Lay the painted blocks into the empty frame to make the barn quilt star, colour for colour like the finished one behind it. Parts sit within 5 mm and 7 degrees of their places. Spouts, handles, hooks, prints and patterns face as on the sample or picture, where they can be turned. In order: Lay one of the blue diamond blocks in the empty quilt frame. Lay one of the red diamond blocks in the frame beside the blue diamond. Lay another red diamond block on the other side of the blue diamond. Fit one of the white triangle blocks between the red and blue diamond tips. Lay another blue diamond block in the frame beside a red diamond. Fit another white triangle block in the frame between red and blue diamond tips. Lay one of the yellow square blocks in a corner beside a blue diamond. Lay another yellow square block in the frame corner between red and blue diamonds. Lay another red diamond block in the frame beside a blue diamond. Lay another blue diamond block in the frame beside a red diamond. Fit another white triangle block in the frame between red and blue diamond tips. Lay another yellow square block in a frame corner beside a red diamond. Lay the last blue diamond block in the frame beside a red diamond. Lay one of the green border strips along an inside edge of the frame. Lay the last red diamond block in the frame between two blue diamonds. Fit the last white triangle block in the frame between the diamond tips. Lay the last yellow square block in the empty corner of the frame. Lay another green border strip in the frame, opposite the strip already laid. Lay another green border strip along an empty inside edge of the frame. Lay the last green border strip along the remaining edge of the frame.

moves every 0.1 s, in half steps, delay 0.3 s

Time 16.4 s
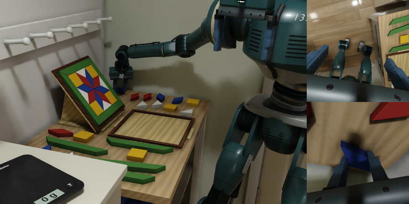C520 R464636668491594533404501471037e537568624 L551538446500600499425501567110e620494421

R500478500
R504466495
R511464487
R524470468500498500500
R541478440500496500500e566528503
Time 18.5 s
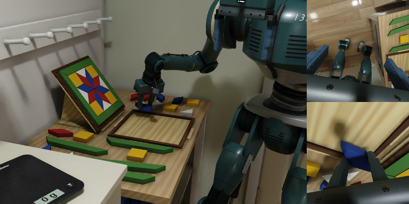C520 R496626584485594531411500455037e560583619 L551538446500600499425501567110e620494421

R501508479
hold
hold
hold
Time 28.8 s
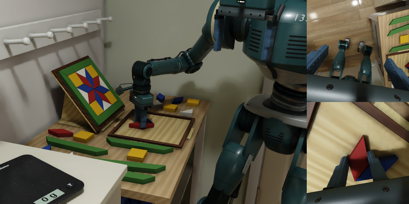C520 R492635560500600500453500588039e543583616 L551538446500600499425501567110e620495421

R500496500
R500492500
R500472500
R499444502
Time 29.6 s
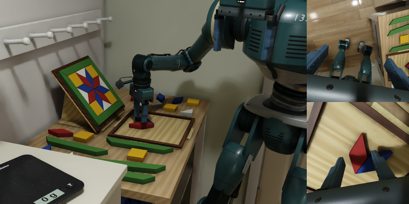C520 R492627560500600500453500588052e542582616 L551538446500600499425501567110e620495421

hold
R500500500
hold
B501501497
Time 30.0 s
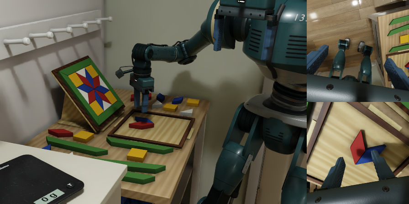C520 R492619560500600500453500588052e537575620 L551538446500600499425501567110e620495421

B503503488
B507506475
B512510462
B516513450
B518516439
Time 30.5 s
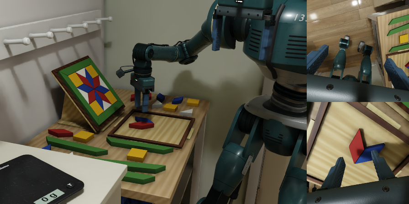C520 R493619562500600500455500589052e538575620 L549538447500600499427501568110e618495420

B521517431
B523518426
B524519423
B524519422
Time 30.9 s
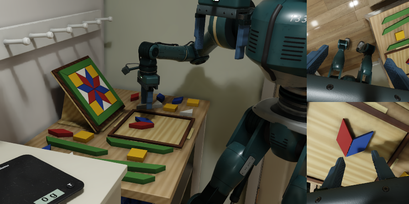C520 R498619571500600500469500595052e551575622 L536538449500600499438501579110e602495412

B523519424
B522518428
B519516435
B517513443
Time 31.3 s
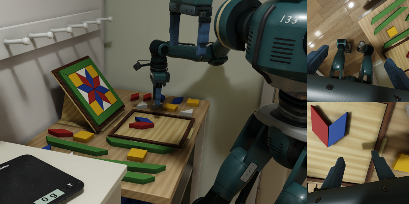C520 R509619583500600500491500600052e571575621 L518538455500600499457501590110e575495405

B514511454
B510509467
B506505480
hold
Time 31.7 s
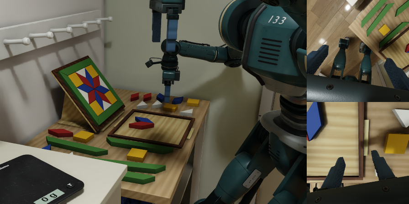C520 R520619591500600500509500600052e589575616 L505538464500600499475501597110e551495404

hold
hold
hold
hold
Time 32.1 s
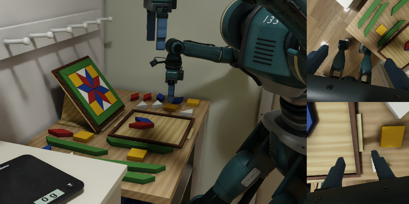C520 R523619593500600500514500599052e594575614 L502538466500600499480501598110e542495405

hold
R492500506500496500500
R482502515500490500500
R460504537500476500500
R437508561500464500500
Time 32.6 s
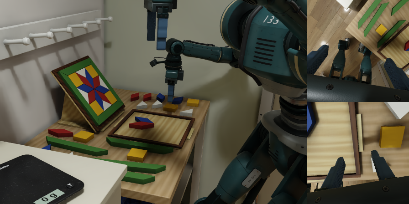C520 R523619593500600500514500599052e594575614 L502538466500600499479501598110e542495405

R426510583500454500500
R428514596500448500500
R438518608500446500500
R450522616502446501500
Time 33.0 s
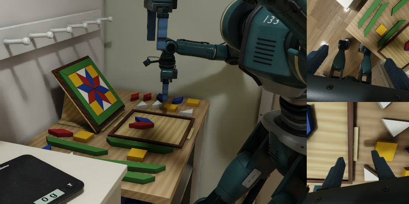C520 R515620600500600500498500600052e587571617 L502538466500600499480501598110e542495405

R465528621502446501500
R479532619501448503500
R493536609501454503500
R501540591502462501500
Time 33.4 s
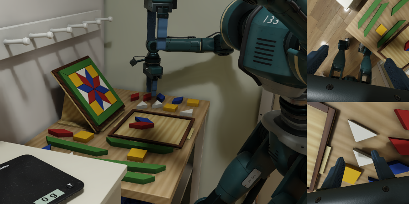C520 R502623622501600499461501592052e576563622 L502538466500600499480501598110e542495405

R503540560502474501500
R502536530500486500500
R502528511500494500500
R501518503
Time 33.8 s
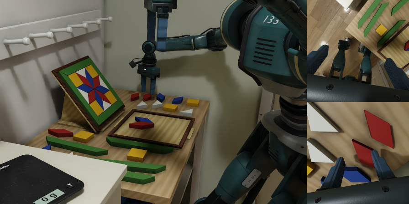C520 R499630645500600500433501574052e569560623 L502538466500600499480501598110e542495405

R500508500
hold
hold
hold
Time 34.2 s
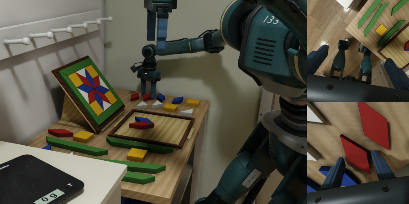C520 R500636649500600499428501570052e567562622 L502538466500600499479501598110e542495405

R500500500500500500482
hold
hold
hold
hold
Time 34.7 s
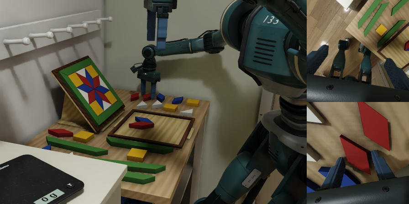C520 R500636649500600500428500570049e567562621 L502538466500600499480501598110e542495405

hold
R501494498500500500497
R501480498500500500497
R497468497500500500497
R489462488500498500500
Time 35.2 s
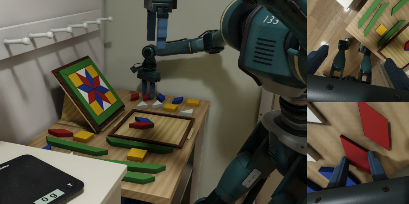C520 R500636649500600500428500570037e567562621 L502538466500600499480501598110e542495405

R474468466500492500500
R454474436500486500497
R442480409500482500497
R441484387500480500497
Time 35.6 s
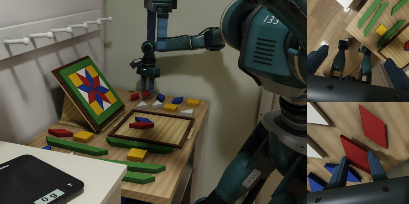C520 R498630647500600500428500569037e567560623 L502538466500600499480501598110e542495405

R454490375500478500497
R471494368500478500497
R497498364498478499497
R522500366498476499497
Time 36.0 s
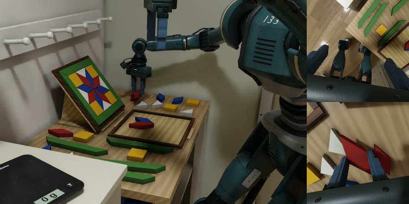C520 R486626627500600500419500559037e561560621 L502538466500600499479501598110e542495405

R547504372498476499500
R567506381498478499500
R577510397498480499500
R575514416498482499497
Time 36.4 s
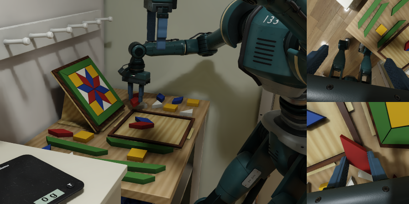C520 R487625599500600500410500544037e559565619 L502538466500600499480501598110e542495405

R560514442498486499500
R536510468498492499500
R517506487
R506504496500500500497
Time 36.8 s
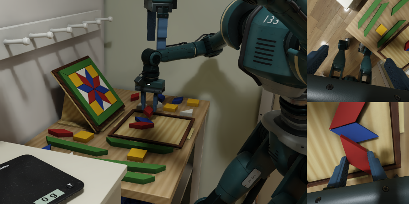C520 R502627578500600500405500531037e564566619 L502538466500600499480501598110e542495405

R502502501500500500497
R500500500500500500497
hold
R499502502500500500497
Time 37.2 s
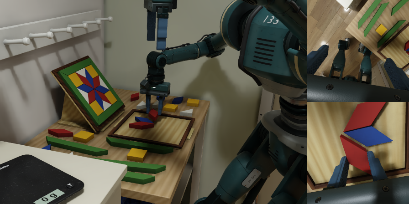C520 R505629576500600500404500529037e566566620 L502538466500600499480501598110e542495405

R499506502501500498497
R500510500
R500516500500500500497
R500520500500500500497
R498522499
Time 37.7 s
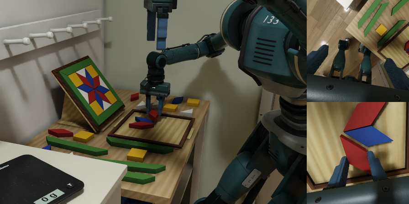C520 R505629576500600500404500529037e566566620 L502538466500600499480501598110e542495405

R496520499500500500497
R498514499499500502497
R500506500499500502497
R500502500500500500497
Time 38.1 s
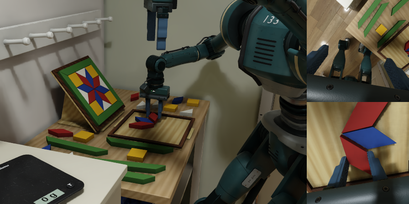C520 R505633576501600500404501529037e566568618 L502538466500600499480501598110e542495405

hold
hold
hold
R500500500500500500516
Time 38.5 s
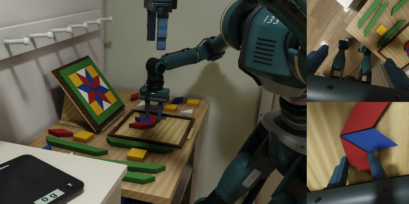C520 R505635576500600500404500529037e566569618 L502538466500600499479501598110e542495405

hold
hold
hold
R500498500
R500492500
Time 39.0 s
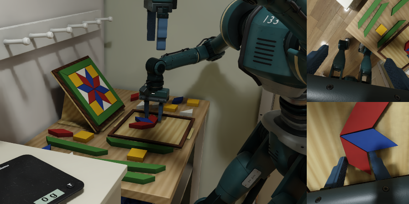C520 R505635576500600500404500529049e566569618 L502538466500600499480501598110e542495405

R497484503
R490476509
R472474526
R451474551500502500500
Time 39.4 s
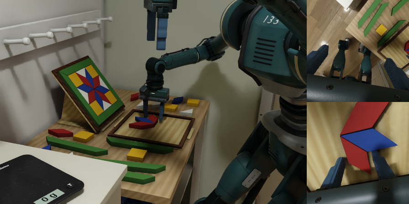C520 R505634576500600500404500529053e566569618 L502538466500600499480501598110e542495405

R441480575
R443486595500504500500
R459496609e497482508
R482504616500504500500
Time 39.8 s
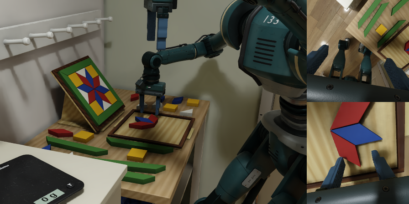C520 R499629581500600500404500529053e564566619 L502538466500600499480501598110e542495405

R503514611
R515522594502502501500
R517528567502502501500
R514530539
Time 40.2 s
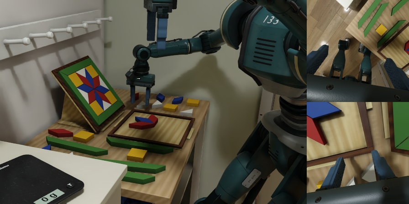C520 R491628603501600499405501532053e563562621 L502538466500600499480501598110e542495405

R507526517
R503520505
R500512500
R500504500
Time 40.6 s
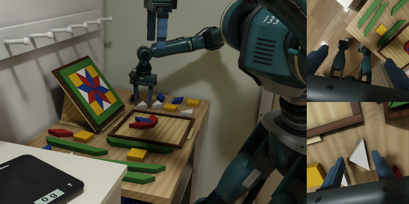C520 R494633618501600499406501533053e566559623 L502538466500600499480501598110e542495405

hold
hold
R500500500500500500480
hold
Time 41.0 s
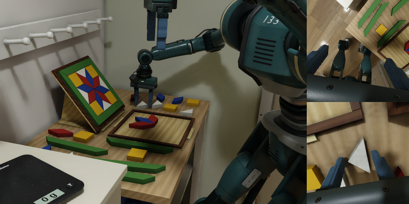C520 R494636619501600500406501533053e566561622 L502538466500600499479501598110e542495405

hold
hold
hold
hold
R500492500
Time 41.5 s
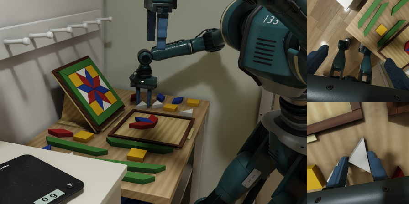C520 R494636619501600500406501533037e566561622 L502538466500600499480501598110e542495405

R500480500
R500468494
R499462485
R496464461
R491470427500498500500
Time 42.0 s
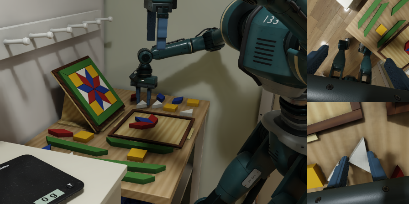C520 R494634619500600500406501533037e566559623 L502538466500600499480501598110e542495405

R488480397500496500500
R483486380
R483494374498498499500
R482500372498496499500
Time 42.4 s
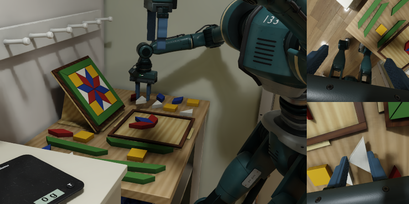C520 R493627611500600500405500533037e565557623 L502538466500600499480501598110e542495405

R483508380
R486512398499498502500
R490514425499498502500
R494512456
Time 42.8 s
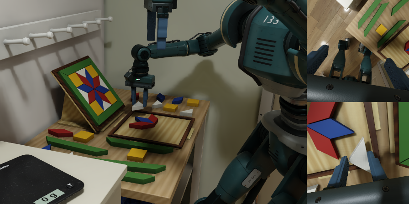C520 R490625585501600500405501530037e557567617 L502538466500600499480501598110e542495405

R498510480
hold
hold
R500500500
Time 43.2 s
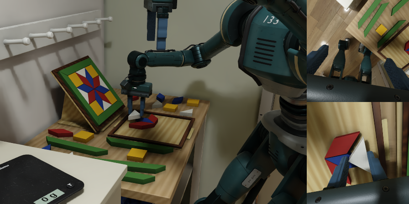C520 R487628568500600500404500529037e551576609 L502538466500600499480501598110e542495405

hold
R500502500
R499504502
R500510500
R500516500
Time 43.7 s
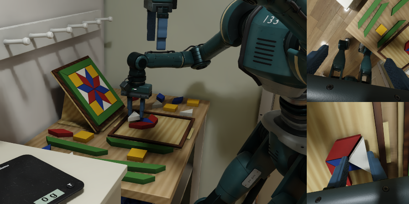C520 R487628567500600500404500529037e550576608 L502538466500600499480501598110e542495405

R503518499
R504512499
R504508499
R502506501
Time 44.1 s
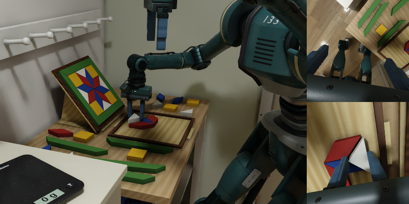C520 R487631567500600500404500529037e551577608 L502538466500600499479501598110e542495405

R500506500
hold
hold
hold
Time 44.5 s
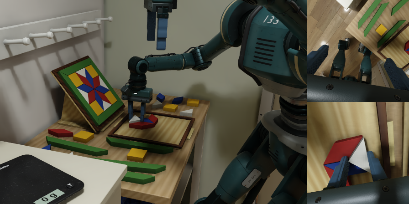C520 R488633567500600500404500529037e551577608 L502538466500600499479501598110e542495405

R500500500500500500516
hold
hold
hold
R500496500
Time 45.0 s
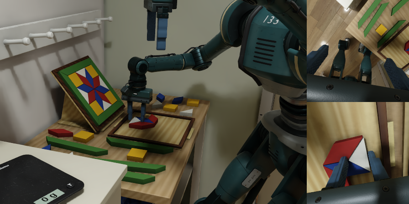C520 R488633567500600500404500529045e551578608 L502538466500600499479501598110e542495405

R500492500
R501484504500502500500
R504478514500506500500e506494506
R511476537500516500500
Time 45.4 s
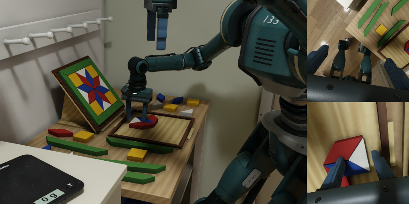C520 R488633567500600500404500529053e551578608 L502538466500600499480501598110e542495405

R519480568501532498500
R527486596501544498500
R537492610498550499500
R545496612500552500500e571440547
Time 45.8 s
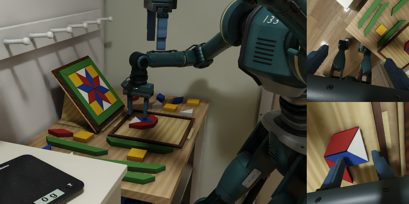C520 R490628573500600500407500537053e553576610 L502538466500600499480501598110e542494405

R548498607500550500500e574460531
R553500605501548498500e580488514
R562502605501542498500
R572506605501534498500
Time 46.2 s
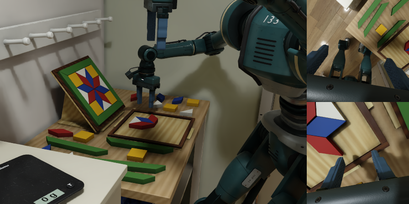C520 R497626595500600499426501567053e566564620 L502538466500600499480501598110e542495405

R580508601503520499500
R584510596503510499500
R588514591
R584516581e569520471
